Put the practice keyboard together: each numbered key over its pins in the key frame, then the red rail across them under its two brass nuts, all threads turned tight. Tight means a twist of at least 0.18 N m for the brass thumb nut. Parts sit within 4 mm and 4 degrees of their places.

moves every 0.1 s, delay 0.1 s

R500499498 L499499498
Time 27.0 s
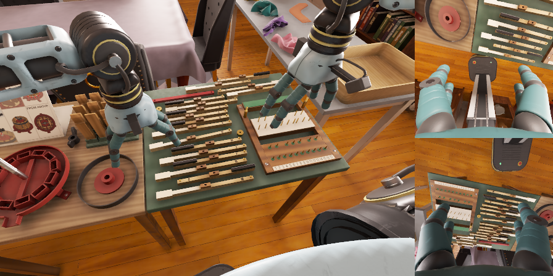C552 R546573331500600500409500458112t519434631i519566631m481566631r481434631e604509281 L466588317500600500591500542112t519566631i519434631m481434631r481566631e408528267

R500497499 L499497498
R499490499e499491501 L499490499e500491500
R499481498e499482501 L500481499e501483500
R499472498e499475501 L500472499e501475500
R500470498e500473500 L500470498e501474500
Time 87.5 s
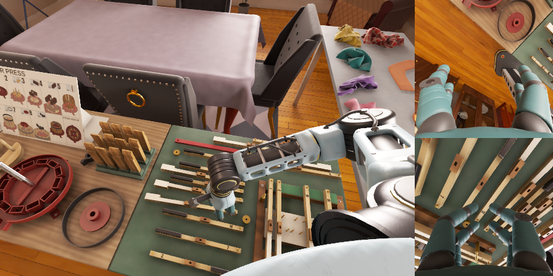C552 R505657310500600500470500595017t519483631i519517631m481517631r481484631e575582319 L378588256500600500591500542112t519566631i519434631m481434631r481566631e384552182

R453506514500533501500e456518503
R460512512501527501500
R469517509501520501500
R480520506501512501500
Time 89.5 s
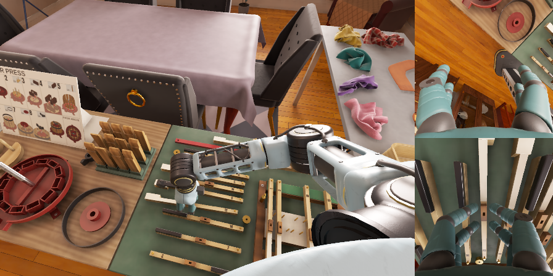C552 R485671316500600500515500599014t519485631i519515631m481515631r481485631e557591317 L378588256500600500591500542112t519566631i519434631m481434631r481566631e384552182

R501506499t500505500r500504500
Rt500505500i500495500m500495500r500505500
Rt499500500i500501500m500498500
Rt500502499i500498499m500498499r500502499
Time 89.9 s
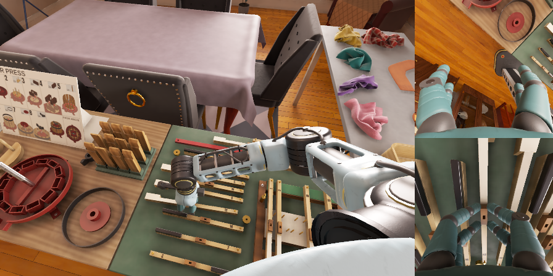C552 R484672316500600500515500599009t518488631i519513631m481513632r481488631e557592316 L378588256500600500591500542112t519566631i519434631m481434631r481566631e384552183

Rt500505498i500492497m500493497r500506498
Rt500507497i500488495m500489495r500509496
R501498500i500489496
R502491500i500490496
R502481500m500491496
R505467499500498500500e509486509
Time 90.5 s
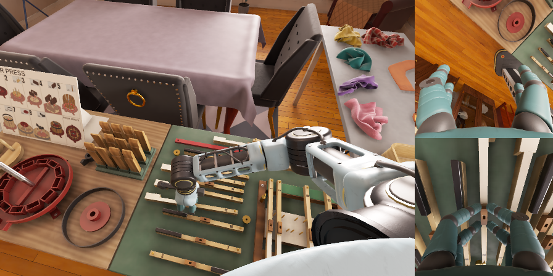C552 R485670316500600500515500599007t519489631i519512631m481511631r481489631e558591317 L378588256500600500591500542112t519566631i519434631m481434631r481566631e384552182

R510455497500494500500e515481511
R526450492500487500500e529476511
R543452488500481500500e544473507
R559466484500476500500
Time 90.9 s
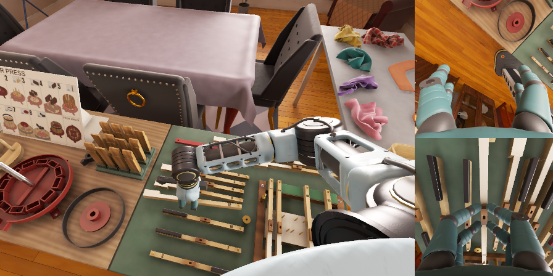C552 R490656315500600501506499600007t519489631i519512631m481511631r481489631e567584320 L378588256500600500591500542112t519566631i519434631m481434631r481566631e384552182

R568481482499472499500
R572493480499469499500
R572499480499468499500
R570500482499466499500
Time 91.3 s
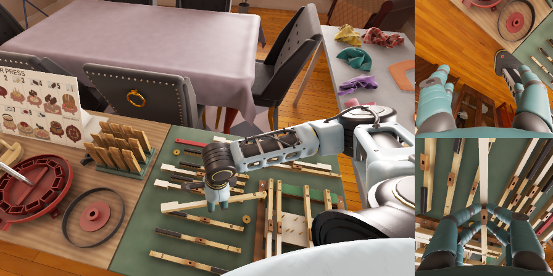C552 R511649309499600501474499596007t519489631i519512631m481511631r481489631e588574315 L378588256500600500591500542112t519566631i519434631m481434631r481566631e384552182

R569500485500465499500
R569500492500464499500
R570500498500465499500
R572500500499466499500
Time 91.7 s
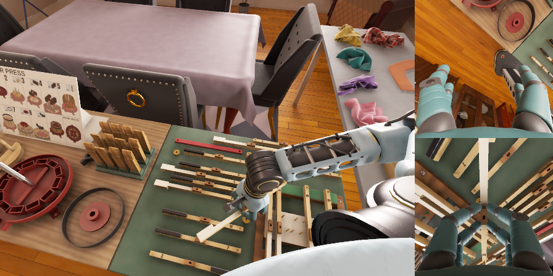C552 R538649305499600501433499574007t519489631i519512631m481511631r481489631e607561302 L378588256500600500591500542112t519566631i519434631m481434631r481566631e383552183

R573500496499468499500
R575500490500471499500
R574500483500474499500e518450445
R570500478500477500500
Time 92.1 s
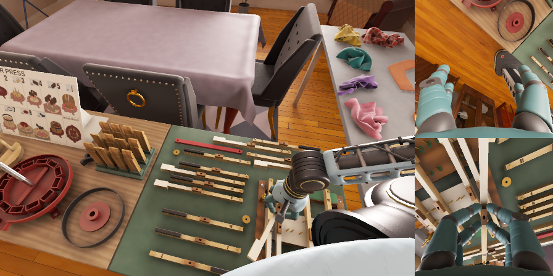C552 R563649303500600500411500546007t519489631i519512631m481511631r481489631e617543284 L378588257500600500591500542112t519566631i519434631m481434631r481566631e383552183

R562500474500480500500
R550503471500483499500
R538506471500487499500
R526510475500491499500
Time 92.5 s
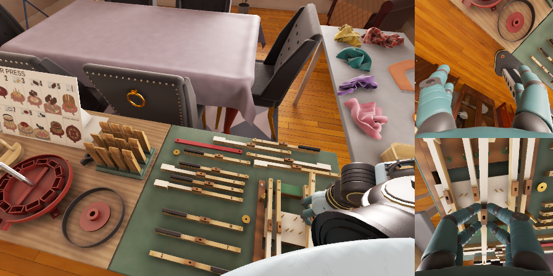C551 R580650295500600500404500528007t519489631i519512631m481511631r481489631e617531273 L378588257500600500591500542112t519566631i519434631m481434631r481566631e383552183

R518512482500495500500
R510512489
R504510494
R501506498
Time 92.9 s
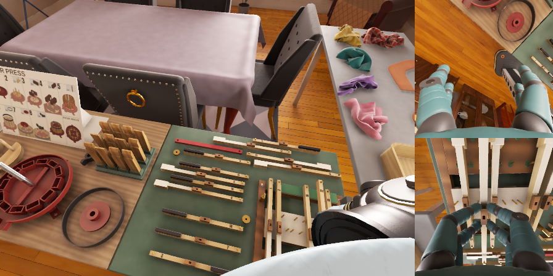C552 R586654289500600500402499522007t519489631i519512631m481511631r481489631e617531273 L378588257500600500591500542112t519566631i519434631m481434631r481566631e383552183

R500503499
hold
hold
hold
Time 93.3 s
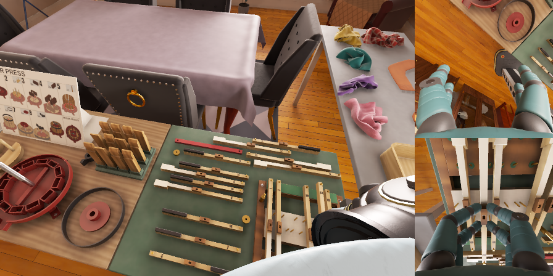C552 R586655289500600500402500522007t519489631i519512631m481511631r481489631e618532273 L378588257500600500591500542112t519566631i519434631m481434631r481566631e383552183

hold
hold
R499500499
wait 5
Rm500492497r500509496
hold
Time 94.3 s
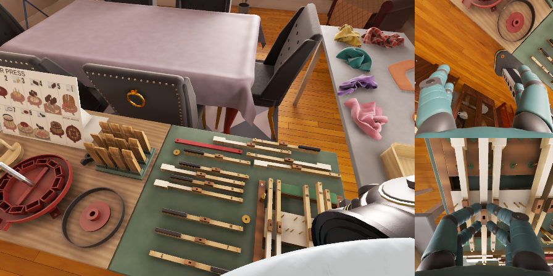C552 R586655289500600500402500522007t519489631i519512631m481511631r481489631e618532273 L378588257500600500591500542112t519566631i519434631m481434631r481566631e383552183

hold
R500501500500499499500
R501503501499498499500
R501505501
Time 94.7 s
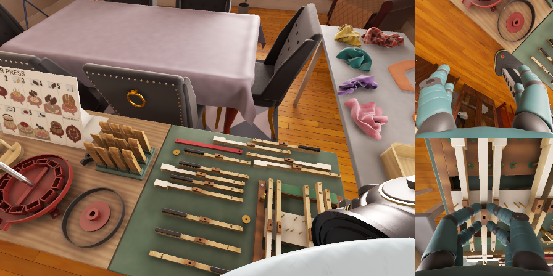C552 R586656289500600500402500521007t519489631i519512631m481512631r481489631e618533274 L378588257500600500591500542112t519566631i519434631m481434631r481566631e383552183

R501506500
R500505500
R500504499
hold
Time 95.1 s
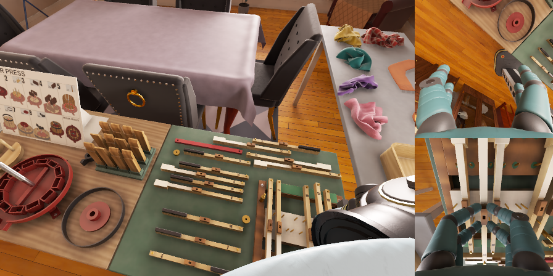C552 R586657289501600499402501520007t519489631i519512631m481512631r481489631e618535275 L378588257500600500591500542112t519566631i519434631m481434631r481566631e383552183

R500501499
hold
hold
R500502499500500501500
R500504499500501502500
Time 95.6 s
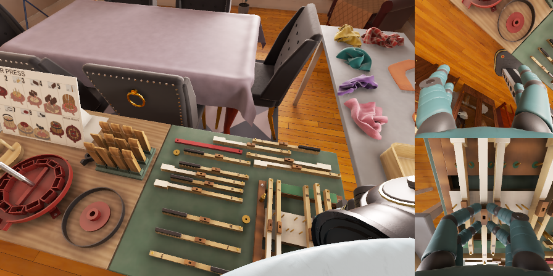C552 R586658289500600499402501520007t519489631i519512631m481512631r481489631e618535276 L378588257500600500591500542112t519566631i519434631m481434631r481566631e383552183

R500506499
R500506499
R500508499
R500510499
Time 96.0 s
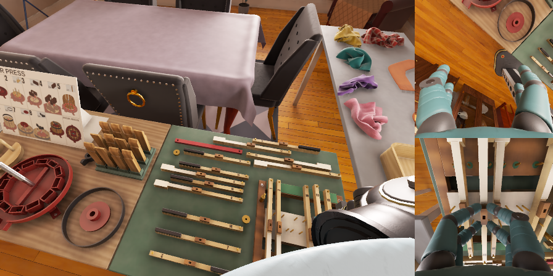C552 R586660289499600499402499521007t519489631i519512631m481512631r481489631e618537277 L378588257500600500591500542112t519566631i519434631m481434631r481566631e383552183

R500512499
R501511499
R501508499
R501505499
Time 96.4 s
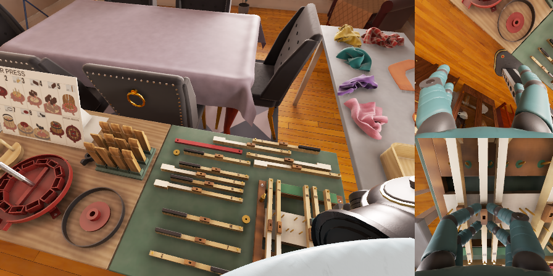C552 R586664289499600499402499521007t519489631i519512631m481512631r481489631e618540279 L378588257500600500591500542112t519566631i519434631m481434631r481566631e383552183

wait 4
Rt500503499i500495498m500496498r500505498
Rt500501500i500500501m500501500r500500501
Rt500498500i500502500m500502500r500498500
Rt500496500i500504500m500504500r500496500
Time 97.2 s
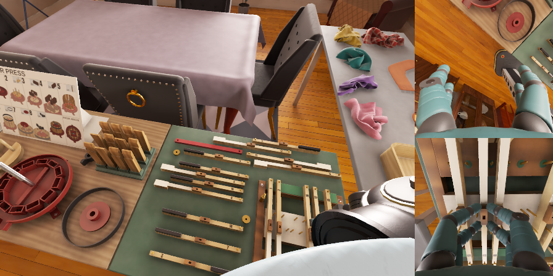C552 R586664289499600499402499521008t519488631i519512631m481512631r481488631e618540279 L378588257500600500591500542112t519566631i519434631m481434631r481566631e383552183

hold
hold
R499501500i500504501m500504501
Ri500504501m500504501
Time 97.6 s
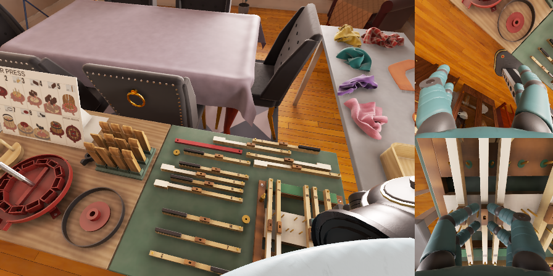C551 R586665289499600499402499521012t519485631i519513630m481513630r481485631e618540279 L378588257500600500591500542112t519566631i519434631m481434631r481566631e383552183

R498499500i500505501m500505501
R498494500
R497488500i500506501m500505502
R496482501m500505502e501487486
R486482505500502500500e501492490
